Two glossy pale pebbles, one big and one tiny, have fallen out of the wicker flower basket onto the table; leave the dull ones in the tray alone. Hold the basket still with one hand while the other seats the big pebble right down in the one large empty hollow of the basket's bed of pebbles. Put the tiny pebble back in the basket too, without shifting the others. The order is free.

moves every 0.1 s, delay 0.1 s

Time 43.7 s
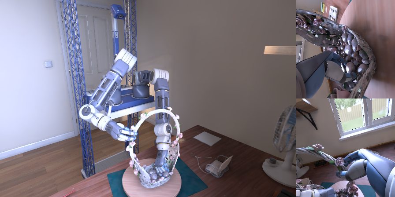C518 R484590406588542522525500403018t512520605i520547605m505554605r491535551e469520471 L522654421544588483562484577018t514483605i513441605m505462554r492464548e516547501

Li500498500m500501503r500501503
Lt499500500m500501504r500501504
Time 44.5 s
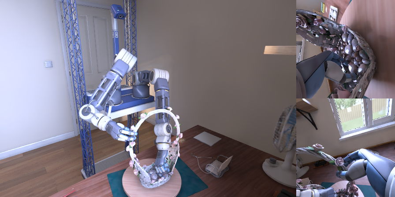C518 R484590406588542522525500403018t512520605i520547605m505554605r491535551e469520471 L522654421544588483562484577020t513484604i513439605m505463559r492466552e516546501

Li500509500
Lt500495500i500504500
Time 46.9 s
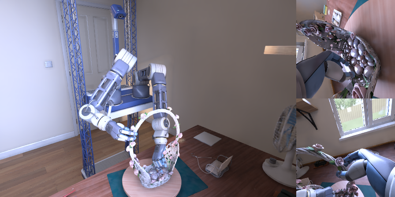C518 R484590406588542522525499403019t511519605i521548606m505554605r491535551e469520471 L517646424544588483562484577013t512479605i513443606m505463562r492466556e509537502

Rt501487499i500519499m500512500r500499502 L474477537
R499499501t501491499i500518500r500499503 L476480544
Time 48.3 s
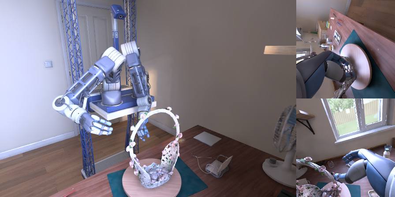C518 R460579400588542522525500403044t513511604i520568605m505567605r492534555e455518467 L496629465544588483562484577014t512479604i513443606m505463562r492466556e472508514

hold
hold
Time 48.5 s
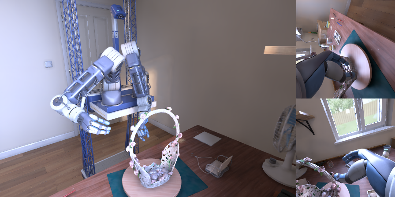C518 R459578400588542522525500403044t513511604i520568605m505567605r492534555e454518466 L496629465544588483562484577014t512479604i513443606m505463562r492466556e472508514

hold
hold
R501498502 L501500501
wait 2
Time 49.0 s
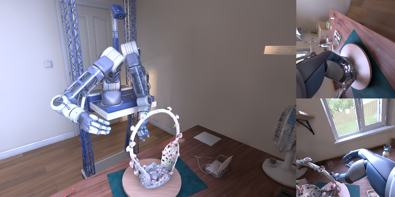C518 R459578400588542522525500403044t513511604i520568605m505567605r492534556e454518466 L496629465544588483562484577014t512479604i513443606m505463562r492466556e472508514

hold
hold
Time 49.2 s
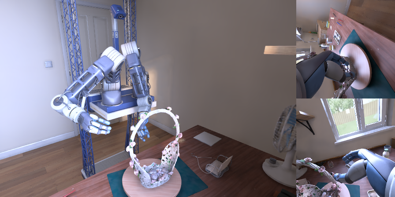C518 R459578400588542522525500403044t513511604i520568605m505567605r492534555e454518467 L496629465544588483562484577014t512479604i513443606m505463562r492466556e472508514

hold
hold
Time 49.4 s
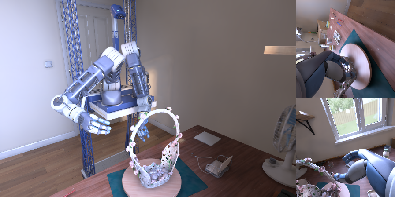C518 R459578400588542522525500403044t513511604i520568605m505567605r492534556e454518467 L496629465544588483562484577014t512479604i513443606m505463562r492466556e472508514

hold
hold
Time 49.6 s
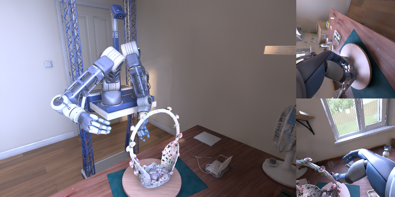C518 R459578400588542522525500403044t513511604i520568605m505567605r492534555e454518467 L496629465544588483562484577014t512479604i513443606m505463562r492466556e472508514

hold
hold
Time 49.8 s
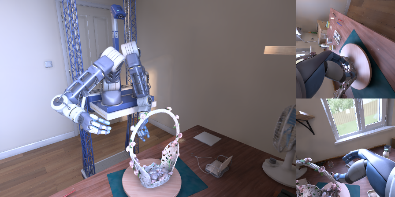C518 R459578400588542522525500403044t513511604i520568605m505567605r492534555e454518467 L496629465544588483562484577014t512479604i513443606m505463562r492466556e472508514

done
